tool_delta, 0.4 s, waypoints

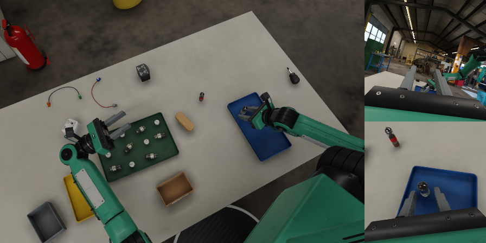R 300 1044 490, -50 74 46, 68 0 73, 40. L -164 819 352, 82 -36 46, 44 -14 -89, 41. Camera 1067, 3 92 39, 100 -3 0

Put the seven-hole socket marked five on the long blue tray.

R506500451500500500500 L500500500
